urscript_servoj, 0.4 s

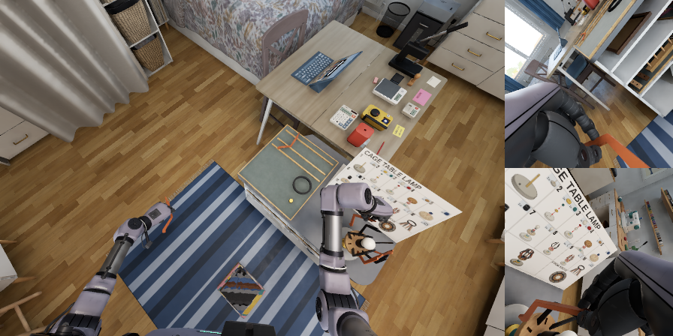R joints -1 2 103 -46 -103 43, 336 -407 300, -45 -23 -87, 45 -89 0, 0, tips 15 39 123, 21 53 125, 5 53 124, -12 43 56, -28 40 51. L joints -20 31 81 84 -31 -89, 315 417 67, 25 9 -96, -72 68 -12, 0, tips 15 -36 124, 21 -56 125, 5 -45 63, -12 -43 56, -28 -41 50. Torso joints 639. Base. Head 5 69. Camera 216 5 1006, 36 3 -93, 9 -100 0
servoj([-0.0168, 0.0334, 1.7934, -0.7971, -1.8052, 0.7453]) # right
rq_move(255) # right
set_thumb([0.015, 0.039, 0.123]) # right
set_index([0.021, 0.053, 0.125]) # right
set_middle([0.005, 0.053, 0.124]) # right
set_ring([-0.012, 0.043, 0.056]) # right
set_little([-0.028, 0.040, 0.051]) # right
servoj([-0.3497, 0.5468, 1.4077, 1.4577, -0.5455, -1.5546]) # left
rq_move(255) # left
set_thumb([0.015, -0.036, 0.124]) # left
set_index([0.021, -0.056, 0.125]) # left
set_middle([0.005, -0.045, 0.063]) # left
set_ring([-0.012, -0.043, 0.056]) # left
set_little([-0.028, -0.041, 0.050]) # left
set_torso([0.639])
set_base([0.000, 0.000, 0.0000])
set_head([0.0886, 1.1987])

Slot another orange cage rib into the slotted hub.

servoj([-0.1462, 0.0922, 1.9061, -0.7381, -1.7754, 0.7672]) # right
set_thumb([0.019, 0.062, 0.113]) # right
set_index([0.020, 0.037, 0.118]) # right
set_middle([0.005, 0.043, 0.119]) # right
set_little([-0.028, 0.041, 0.051]) # right
set_thumb([0.018, -0.047, 0.120]) # left
set_index([0.020, -0.045, 0.120]) # left
set_base([0.000, 0.000, -0.0001])
